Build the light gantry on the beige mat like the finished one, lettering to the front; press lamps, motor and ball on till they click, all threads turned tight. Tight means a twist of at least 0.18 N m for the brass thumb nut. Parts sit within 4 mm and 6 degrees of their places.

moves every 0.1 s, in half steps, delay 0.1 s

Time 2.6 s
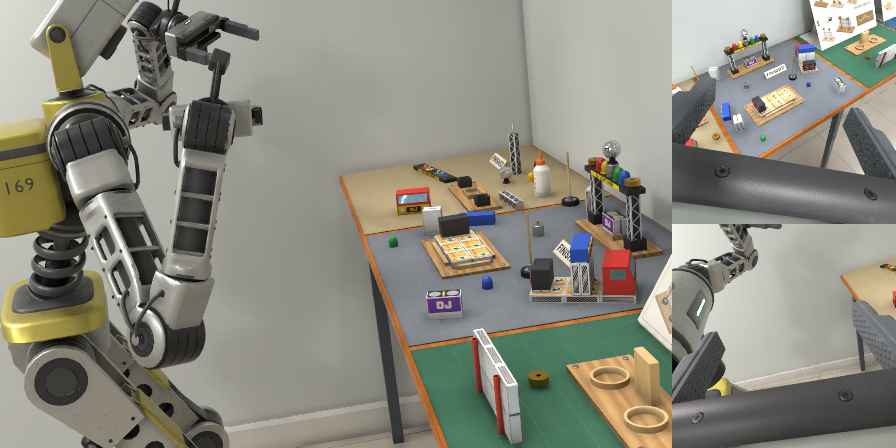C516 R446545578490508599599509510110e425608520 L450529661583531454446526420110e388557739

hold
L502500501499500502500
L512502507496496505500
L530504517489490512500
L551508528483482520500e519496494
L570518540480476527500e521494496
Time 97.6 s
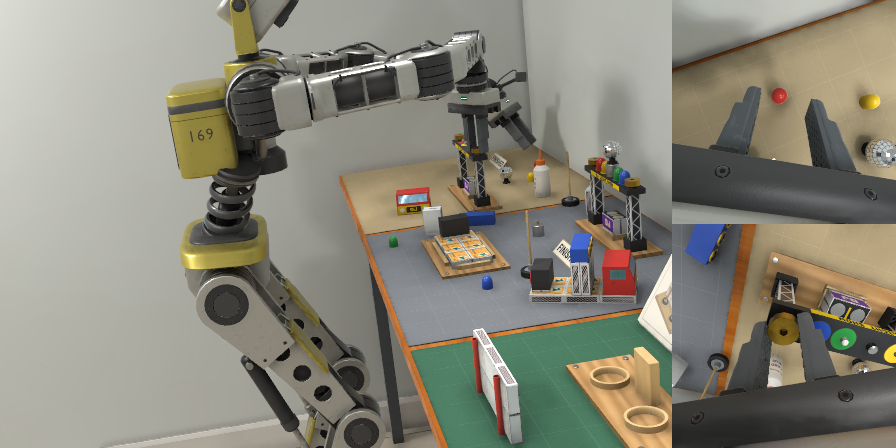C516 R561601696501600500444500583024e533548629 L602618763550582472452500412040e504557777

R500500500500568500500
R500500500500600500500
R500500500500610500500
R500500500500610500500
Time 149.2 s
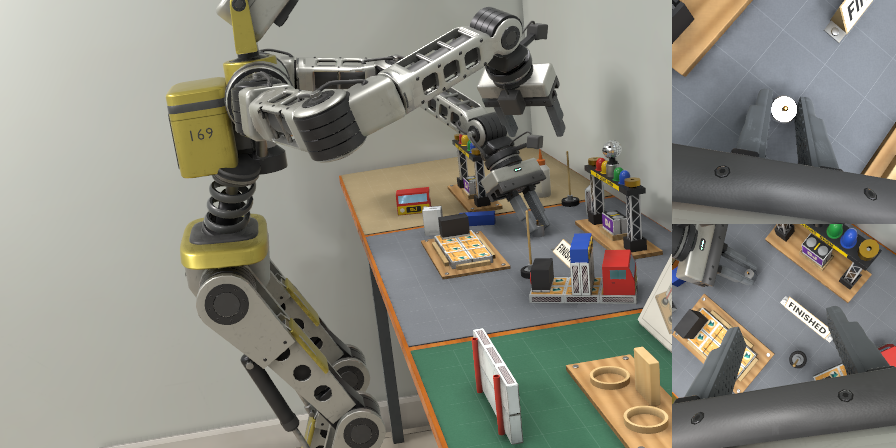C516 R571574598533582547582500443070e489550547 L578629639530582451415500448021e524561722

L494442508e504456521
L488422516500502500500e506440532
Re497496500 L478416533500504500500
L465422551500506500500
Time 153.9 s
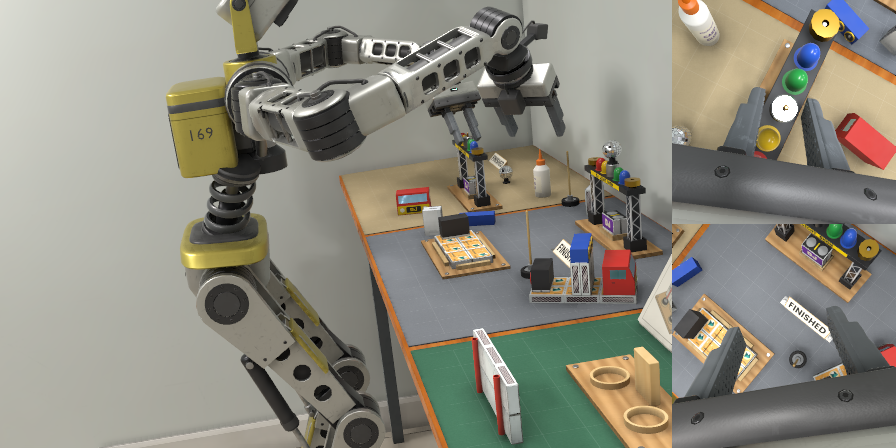C516 R571574598533582547582500443070e489550547 L560599716520582446406500466033e491546788

L495466514
L496470515508500503500
L497482518520500507500
L497494520527500510500e522468481
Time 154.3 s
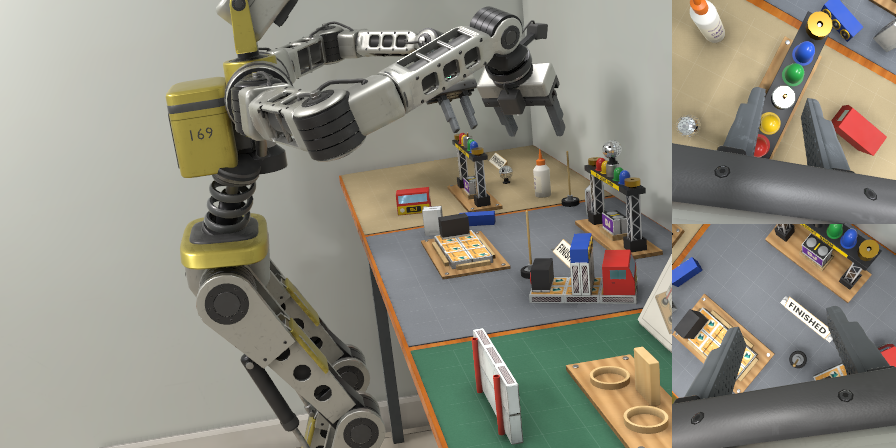C516 R571574598533582547582500443070e489550547 L559593719518584449406500466033e489544789

L499500522530500510500
L501502526532500511467
L499502524532500511500
L499504524532500511500
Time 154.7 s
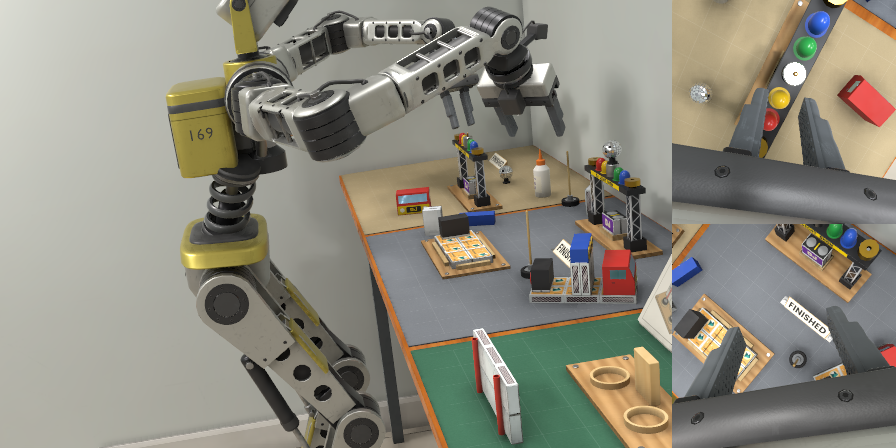C516 R571574598533582547582500443070e489550547 L558593724511595470406500466012e494538785

L499506524530500510500
L500508523530500510500
L500512517532500511500
L499516512524500508500
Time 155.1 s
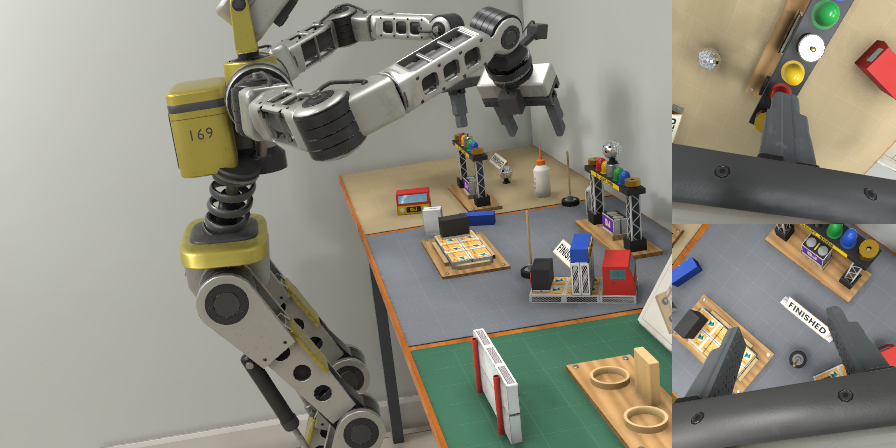C516 R571574598533582547582500443070e489550547 L558594729503600492406500466000e499534779

L499520504512500504500
L499522502
L500524500
L500526500
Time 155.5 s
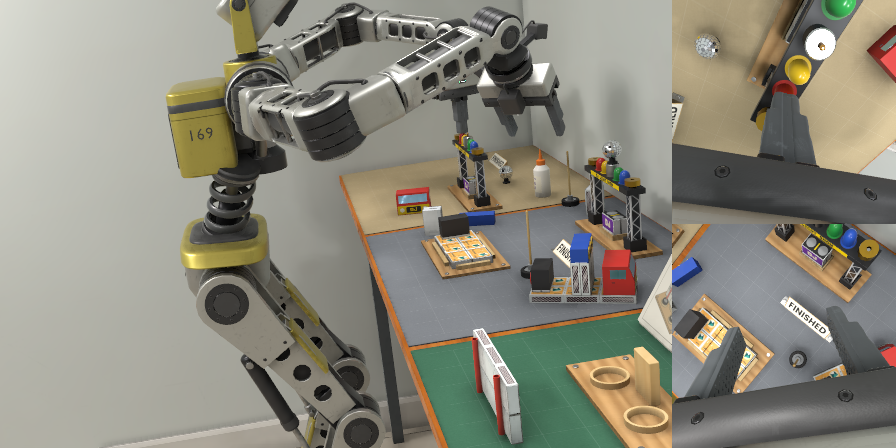C516 R571574598533582547582500443070e489550547 L558598730500600501406501466000e503533776

L499532502499500502500
L499536502
hold
hold
hold
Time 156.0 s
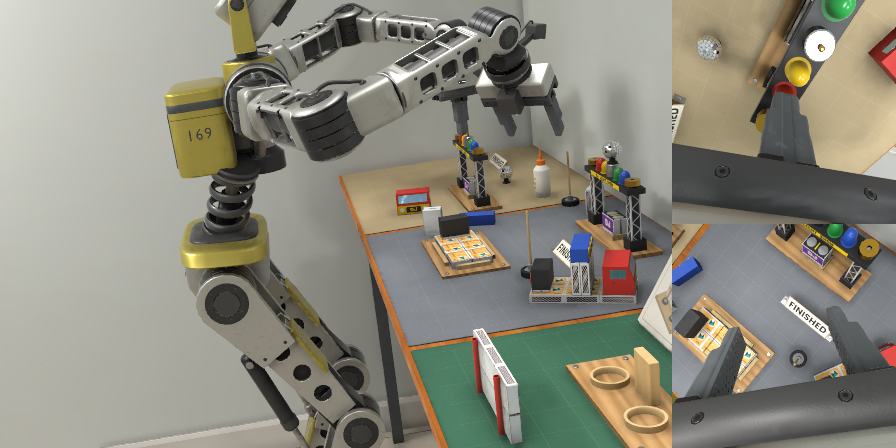C516 R571574598533582547582500443070e489550547 L558598730502600500406502466000e503534776

L496522502
L497508500e498494499
L499492494
L501480486
L502484471
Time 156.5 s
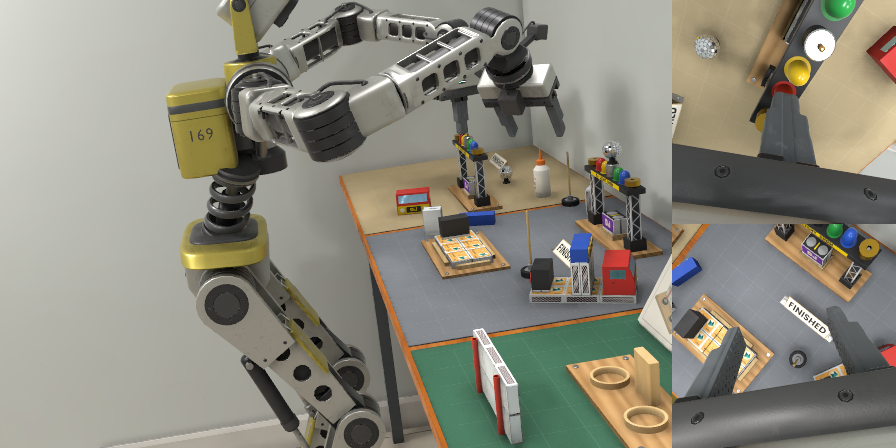C516 R571574598533582547582500443070e489551547 L558598730500600501406501466000e503533775

L502504464
L502522477
L502528494
L500526500
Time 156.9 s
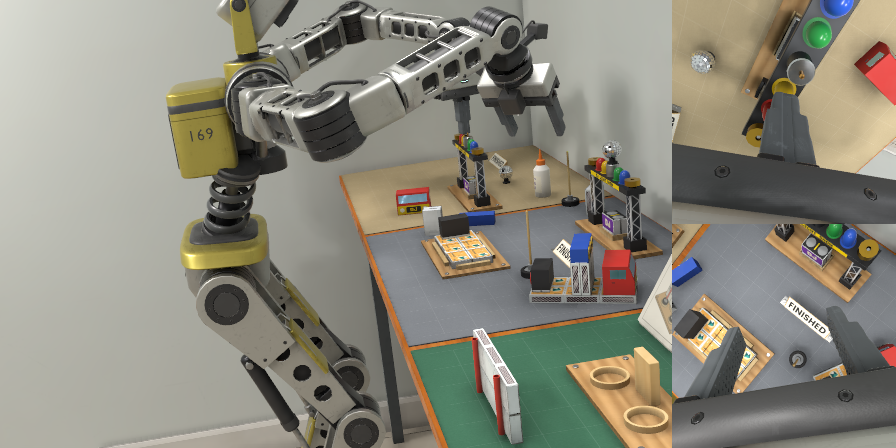C516 R572574598533582547582500442070e489550547 L559597724500600500406500466000e506532772

L499534502
hold
hold
L498520503
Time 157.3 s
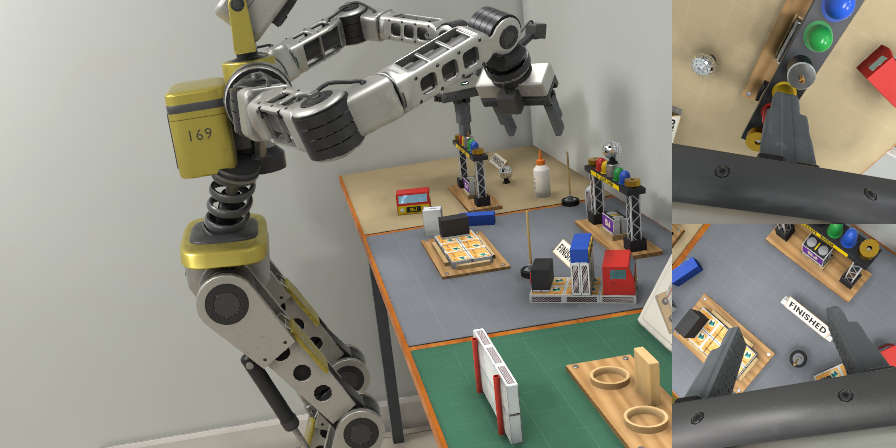C516 R571574598533582547582500443070e489550547 L559598724502600500406502466000e506533772

L498506503
L497486500
L499468494
L502466471
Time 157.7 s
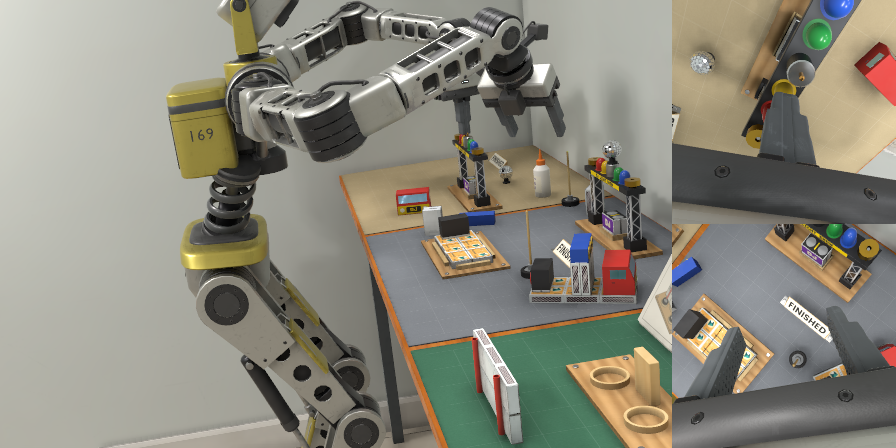C516 R572574598533582547582500443070e489550547 L558596724500600500406500466000e506532772

L505482449
L505498439
L505508444e524494461
L502518464
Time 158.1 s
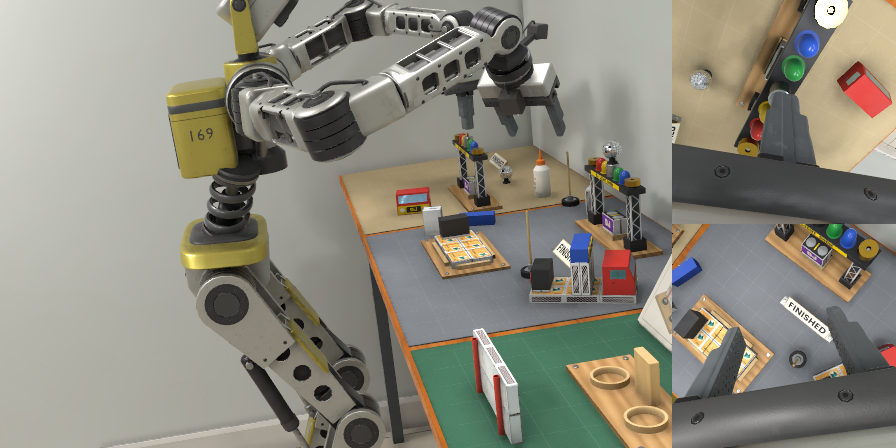C516 R572574598533582547582500442070e489550547 L559593713500600500406500466000e509530766

L502526487
L501530498
L500530500
L500526500
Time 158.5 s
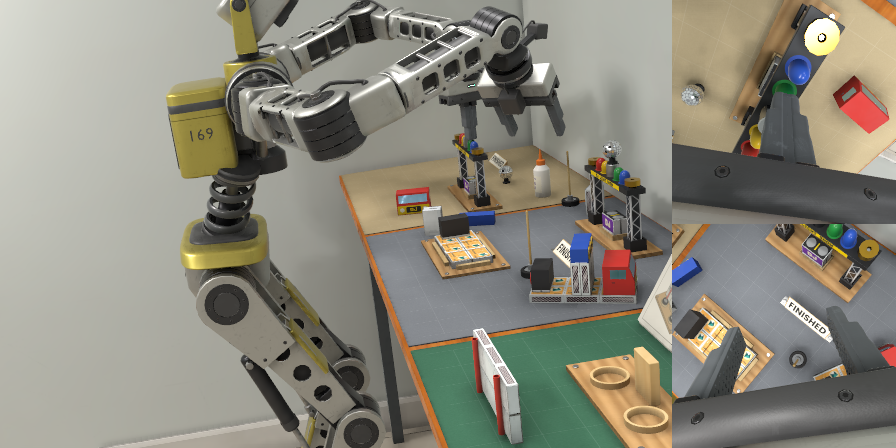C516 R571574598533582547582500443070e489550547 L560597710500600500406500466000e512531763

L499532502
L499532502
hold
hold
L499520502
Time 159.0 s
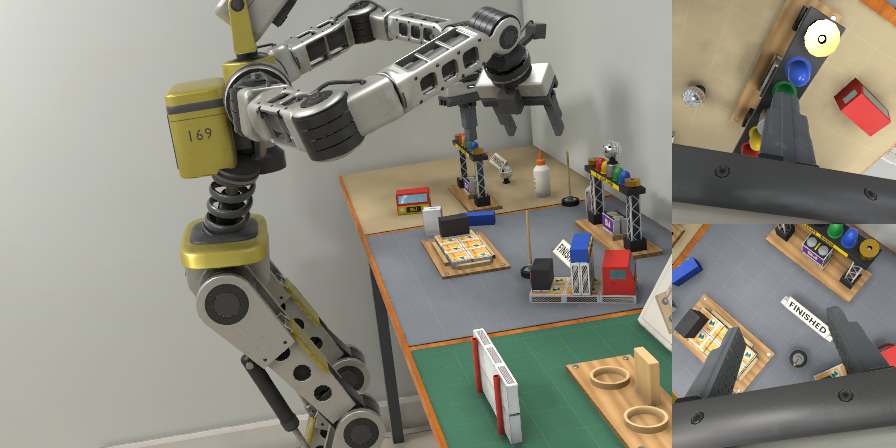C516 R571574598533582547582500443070e489550547 L560598710502600500406501466000e512532763

L497508500
L500492493
L500478483
L503484472
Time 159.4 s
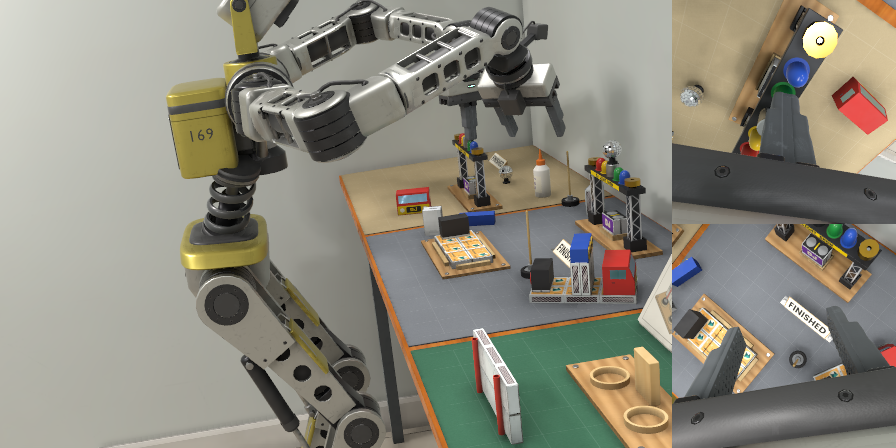C516 R572574598533582547582500443070e489551547 L560597709500600500406500466000e512532763

L501506468
L501524478
L500528493
L500526500
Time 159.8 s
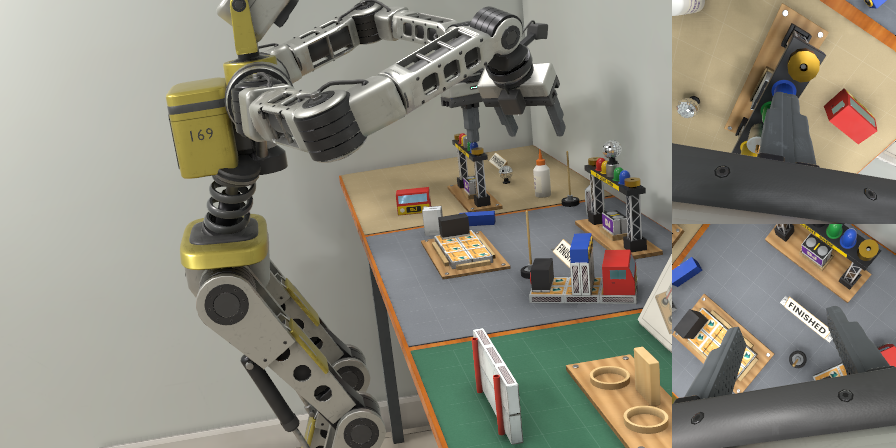C516 R571574598533582547582500443070e489550547 L560598704500600500406500466000e514532759

L500532500
hold
L499534502
hold
hold
